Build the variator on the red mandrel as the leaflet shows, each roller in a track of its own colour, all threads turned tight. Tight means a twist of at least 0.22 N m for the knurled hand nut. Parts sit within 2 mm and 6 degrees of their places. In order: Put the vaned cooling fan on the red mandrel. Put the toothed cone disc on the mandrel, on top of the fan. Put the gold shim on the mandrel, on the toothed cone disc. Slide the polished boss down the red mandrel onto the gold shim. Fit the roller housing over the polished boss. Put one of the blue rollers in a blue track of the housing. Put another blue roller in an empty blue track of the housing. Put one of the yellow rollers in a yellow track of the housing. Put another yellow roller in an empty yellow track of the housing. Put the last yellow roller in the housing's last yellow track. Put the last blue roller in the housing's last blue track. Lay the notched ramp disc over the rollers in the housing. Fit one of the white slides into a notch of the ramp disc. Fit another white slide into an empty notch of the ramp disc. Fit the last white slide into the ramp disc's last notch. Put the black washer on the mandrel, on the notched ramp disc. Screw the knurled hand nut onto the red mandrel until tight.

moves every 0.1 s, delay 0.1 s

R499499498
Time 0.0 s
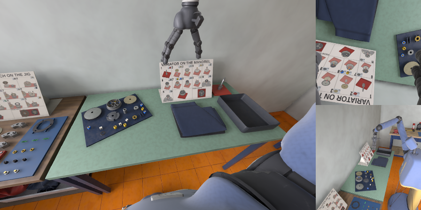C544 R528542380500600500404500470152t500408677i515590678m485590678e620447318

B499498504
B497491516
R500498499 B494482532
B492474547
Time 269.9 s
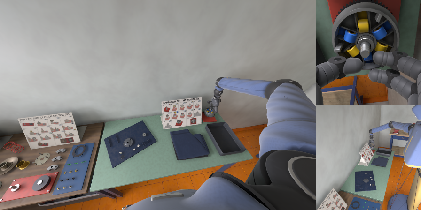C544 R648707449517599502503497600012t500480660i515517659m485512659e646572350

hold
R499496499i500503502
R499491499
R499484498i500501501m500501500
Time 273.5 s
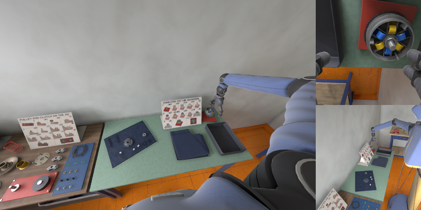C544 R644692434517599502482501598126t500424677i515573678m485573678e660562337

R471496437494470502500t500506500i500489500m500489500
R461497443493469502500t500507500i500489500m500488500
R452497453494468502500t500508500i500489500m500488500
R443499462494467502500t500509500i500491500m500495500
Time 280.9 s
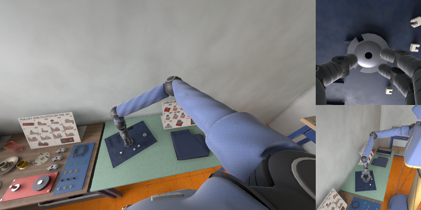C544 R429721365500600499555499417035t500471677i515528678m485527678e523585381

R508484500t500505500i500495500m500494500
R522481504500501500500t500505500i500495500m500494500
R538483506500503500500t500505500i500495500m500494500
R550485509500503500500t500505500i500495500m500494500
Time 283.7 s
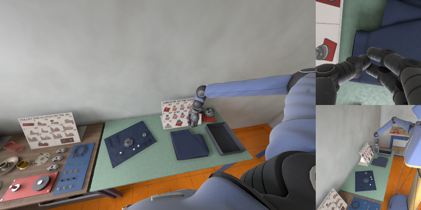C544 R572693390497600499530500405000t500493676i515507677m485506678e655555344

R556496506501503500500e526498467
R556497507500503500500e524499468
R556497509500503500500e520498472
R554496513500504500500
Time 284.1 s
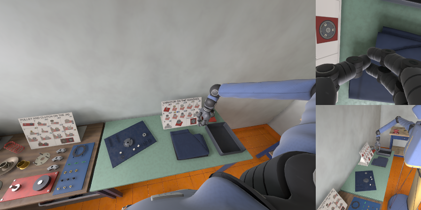C544 R596692394495600499526501404000t500493676i515507677m485506678e667554330

R552496518500504500500
R549496526500503499500
R545497530500503499500
R540498537500504500500
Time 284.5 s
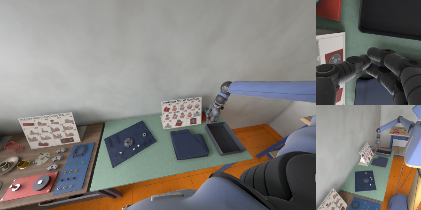C544 R617691404495600499522500402000t500493676i515507677m485506678e671553322

R535498541501504500500e488499519
R529497544501503499500
R523496544501503499500
R516498536
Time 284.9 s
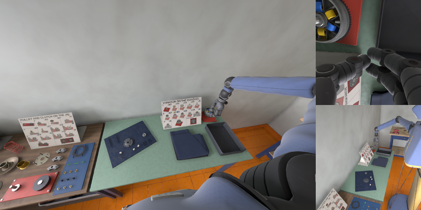C544 R631691422494600499517500401000t500493676i515507677m485506678e667553328

R511498527501502499500
R505498516
R501497505
hold
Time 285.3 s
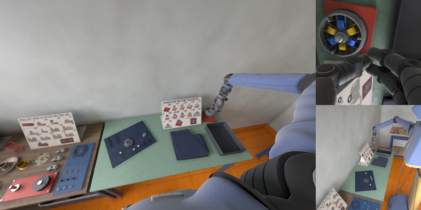C544 R636691432494600499514500401000t500493676i515507677m485506678e661554336

hold
hold
hold
hold
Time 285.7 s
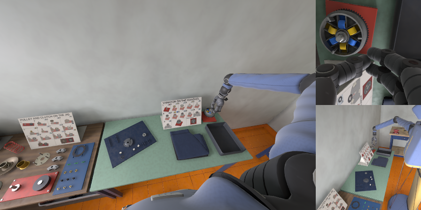C544 R636691432495600500514501401000t500493676i515507677m485506678e661554336

R499498499
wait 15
R499497498
R496493492t500495500i500504501m500504500
R491490484500499500500t500479502i500521502m500521502
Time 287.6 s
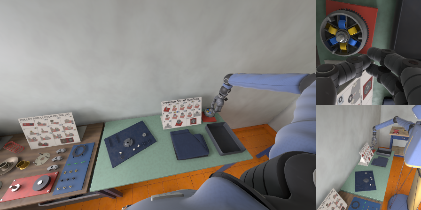C544 R636691432495600500514501401000t500493676i515507677m485506678e661554336

R484491471500498500500t500466501i500529501m500533501
R478495460500497500500t500464500i500534500m500536500
R471499455500497500500t500475499i500526499m500527499e514499480
R465500456500497500500t500487499e510500486
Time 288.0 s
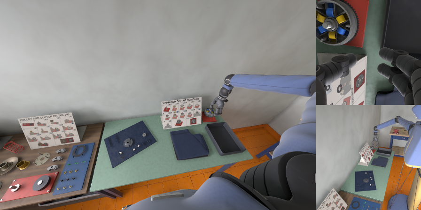C544 R630688421495600500517501401047t500463678i515532679m485533680e667553328

R457500464499497500500m500507499e502501496
R452500470499496500500i500503500e497501506
R447502475499496500500e492501512
R447501480500497500500e489501517
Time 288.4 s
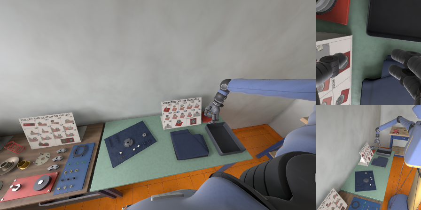C543 R613689406496600500521501402075t500450677i515548678m485548678e669553325

R446500483500497500500e485503521
R444501485500497500500e482503525
R443502486499497500500e478503529
R444501488500497500500e477502529
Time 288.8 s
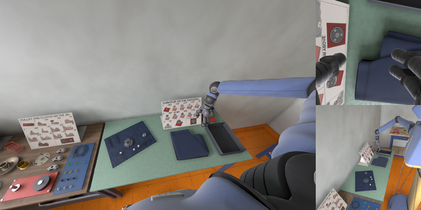C544 R591690399497600500526501403076t500450677i515548678m485549678e664553333

R444501488500497500500
R445501488500497500500
R444501487499496500500
R444501487500496500500e466504532
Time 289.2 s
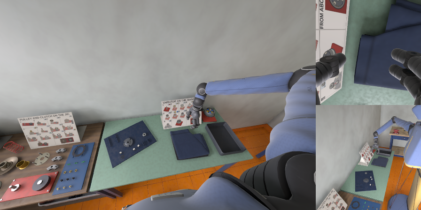C544 R569690394498600500530501405076t500450677i515548678m485549678e653553346

R443501487500497500500e464503532
R444501488500497500500e462505531
R444502488500497501500e461506529
R445502488500497500500e460507528
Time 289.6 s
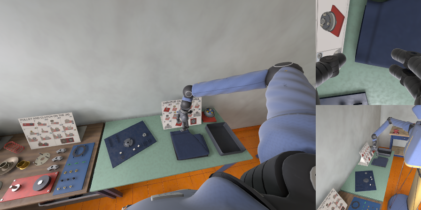C544 R545692389498600500534500406076t500450677i515548678m485549678e638556360

R445503487500497500500e457510527
R445504487500497500500e454511526
R444505488500497500500e452510525
R444506489500497500500e453512522
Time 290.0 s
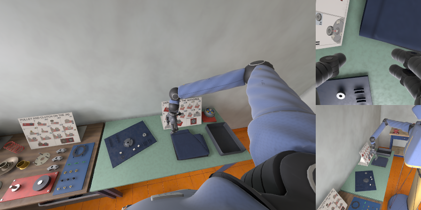C544 R523694384499600499539500408076t500450677i515548678m485549678e619558372

R444508488500497500500e450511521
R446510488500497500500
R446511488500497500500
R445511488500497500500
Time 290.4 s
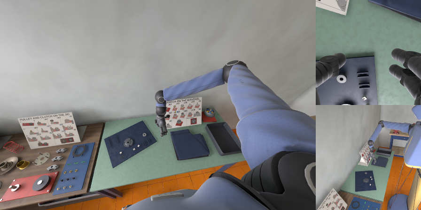C544 R501698379499600499542499409076t500450677i515548678m485549678e597562381

R445512489501496500500
R445513489501496500500e447516508
R446514489500497500500e446513506
R446514488500497500500
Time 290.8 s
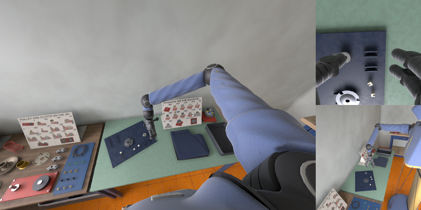C544 R478703375500600499547499412076t500450677i515548678m485549678e574569386

R447514488501497500500
R446513489501497500500
R447514489500497500500
R447513489500497500500e448514494
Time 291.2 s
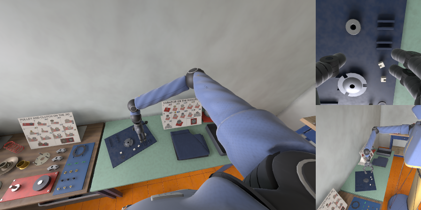C544 R456710370501600499551498414076t500450677i515548678m485549678e551576386

R449512490501497501500e451511493
R453511490501497501500
R464509492501498500500
R475505494
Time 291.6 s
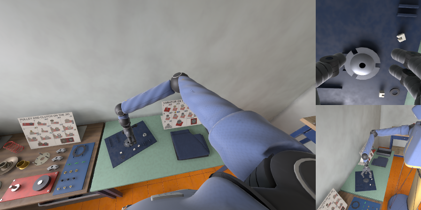C544 R436716366501600498554498416076t500450677i515548678m485549678e530581383

R487502497
R496500498
hold
hold
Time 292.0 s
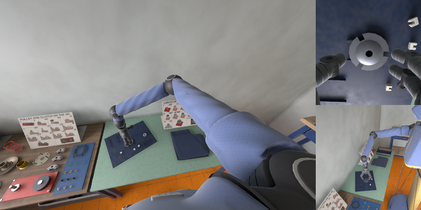C544 R429718365501600499555498416076t500450677i515548678m485549678e524583381

hold
hold
R499508498
R500516498
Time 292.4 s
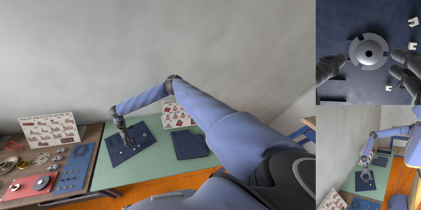C544 R429718365501600499555499416076t500450677i515548678m485549678e524583381

R501518498
R500514499
R499508499
hold
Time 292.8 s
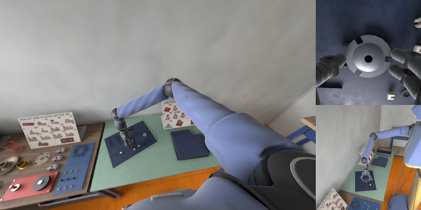C544 R429725365501600499555498416076t500450677i515548678m485549678e523587380

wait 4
R500499499
hold
hold
hold
Ri500495500m500495500
hold
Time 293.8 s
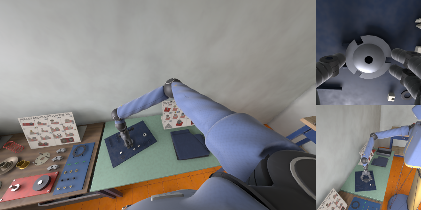C544 R429725365501600499555499416076t500450677i515548678m485549678e523588380

Ri500495500m500495500
R500499499t500501500i500499500m500499500
Rt500506499i500497499m500497499
hold
Rt500506499i500496499m500496499
Rt500506500i500496500m500496500
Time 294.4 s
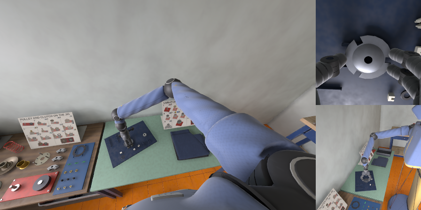C544 R429725365501600499555499416068t500453676i515543678m485544677e523588380

Rt500506500i500495500m500495500
Rt500507500i500494500m500494500
Rt500506500i500494500m500494500
Rt500506499i500493499m500494499
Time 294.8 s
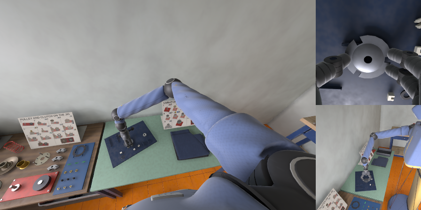C544 R429725365501600499555499416059t500459676i515540678m485541678e523588380

Rt500505499m500494499
Rt500506499i500493499m500493499
R499500499t500507499
Rt500508499i500492499m500492499
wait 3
R500495499
R500490499
R499486499
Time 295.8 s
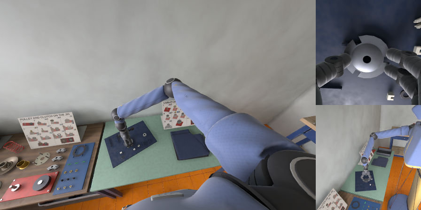C544 R430724365501600499555499416058t500459676i515539678m485540678e523587380

R499485498
R499489499
hold
hold
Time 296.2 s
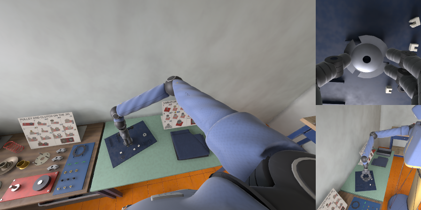C544 R429720365501600499555499416058t500459676i515539678m485539678e524584381

hold
R504490499
R512482501
R528480505500501500500
R542485507500502500500e543486510
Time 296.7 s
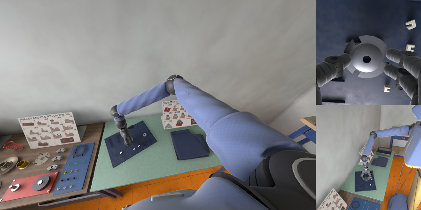C544 R432716365501600499555499416058t500459676i515539678m485539678e527582382

R551487509500503500500e550486509
R554486509499503500500e554487507
R554486509499503500500e554489504
R554486509499503500500e555488502
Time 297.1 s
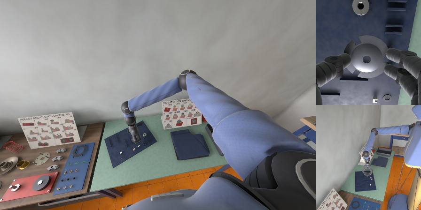C544 R451711369500600499552499415058t500459676i515539678m485539678e546576386

R554486509500503499500e554487500
R553487508500503499500e554489497
R554486509500503500500e555488494
R554486509499503500500e556487492
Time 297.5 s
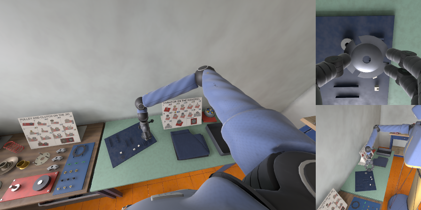C544 R474705374500600499548500412058t500459676i515539678m485539678e570571386

R554487509499503500500e554486490
R554488509500503499500
R554487509500503499500
R555489507499503500500
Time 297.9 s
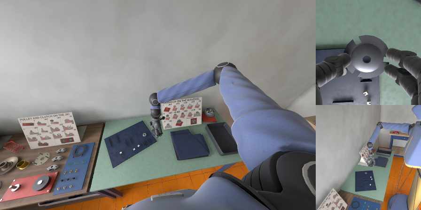C544 R496700378499600499544500410058t500459676i515539678m485539678e593564382

R556490508500503500500e555491478
R556491508500503500500e551489477
R555492508500503499500e549490476
R555494507500503499500e549494473
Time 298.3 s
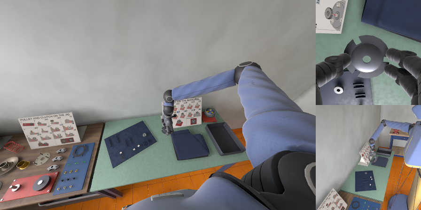C544 R520697382499600499540500408058t500459676i515539678m485539678e615560373

R555494507500503500500e548495470
R556495507500503500500e546493469
R557496507500503500500e543494468
R557496507500503499500e540495468
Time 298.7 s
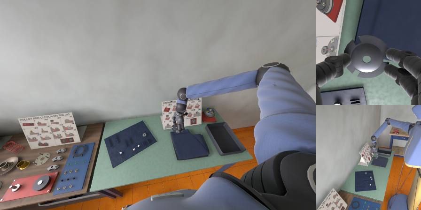C544 R543695386499600499536499407058t500459676i515539678m485539678e635557362

R556496506500503499500e538497467
R556496506500503500500e537497465
R556496506500503500500e535496465
R556496507500503500500
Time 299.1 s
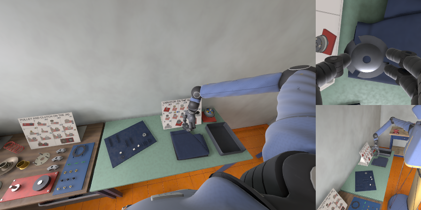C544 R566694389498600498532499405058t500459676i515539678m485539678e652555347

R556497506500503499500
R555496507500503499500
R554496508500503500500
R554496511500503500500e518499475
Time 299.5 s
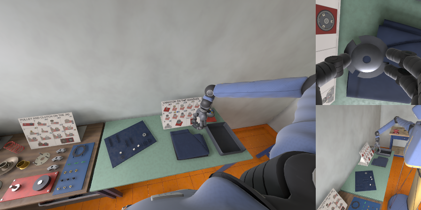C544 R590693393498600498528499404058t500459676i515539678m485539678e664554334

R553496516500504499500e512496483
R551496522500504499500
R547497528500503500500
R543497534500503500500
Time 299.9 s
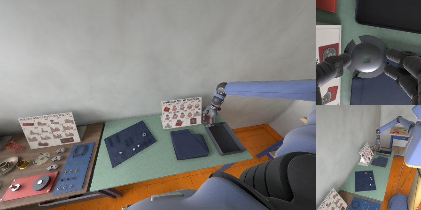C544 R612692400498600498523498403058t500459676i515539678m485539678e669553325

R536497541501504499500
R531496546501504499500
R524497546501503499500e479501530
R518497544501502499500e476501532
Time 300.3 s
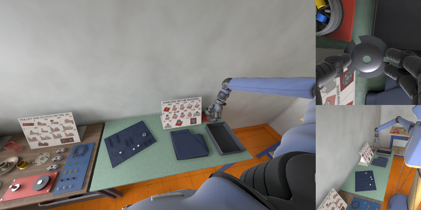C544 R628692417497600498519498402058t500459676i515539678m485539678e666553330

R512497535501502499500e478502529
R508497524e483503520
R504498511501501499500e489502512
hold
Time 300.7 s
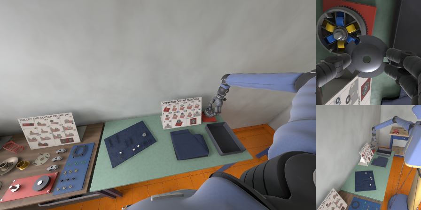C544 R634693432497600497516498401058t500459676i515539678m485539678e659554339

hold
hold
hold
hold
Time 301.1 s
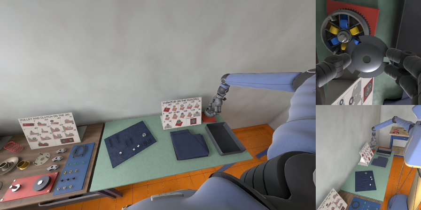C544 R635693433498600498515499401058t500459676i515539678m485539678e658554340

R498497499
hold
hold
hold
R504498508
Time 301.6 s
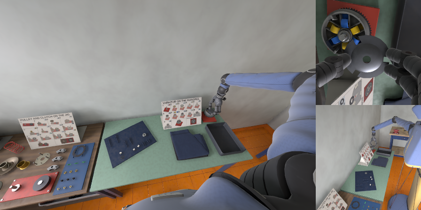C544 R634692433498600498515499401058t500459676i515539678m485539678e658554340

R508499519
R511499527
R511500527
R509503519
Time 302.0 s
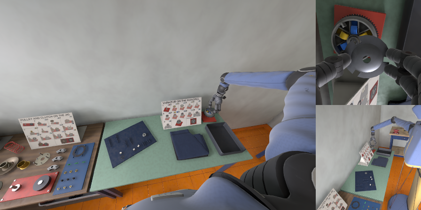C544 R637693441497600498516498401058t500459676i515539678m485539678e653555346

R505505510
R502505503
R500505499
R499506498
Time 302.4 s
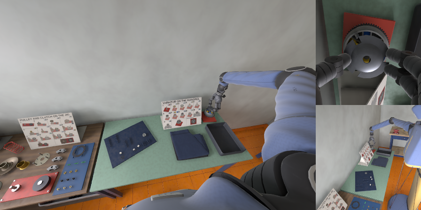C544 R640696446497600498515498401058t500459676i515539678m485539678e648557350

R499507499
R499510499
R499512499
R499509498500502500500
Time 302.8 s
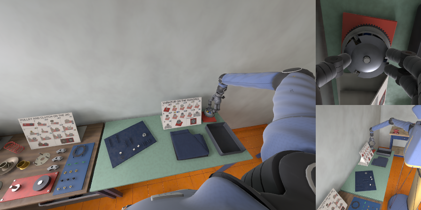C544 R640700447498600498515499401058t500459676i515539678m485539678e647559351

R499503498500505500500
R500498498501508500500
R500498498501508500500
R500498498500507500500
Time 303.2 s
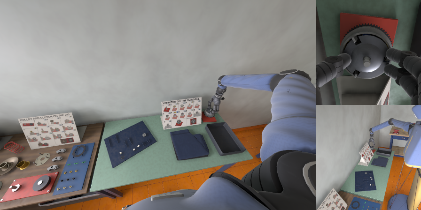C544 R640702447497600498509499400058t500459676i515539678m485539678e647561351

R499498498500505500500
R499498498500499500500
R499498498500494500500
hold
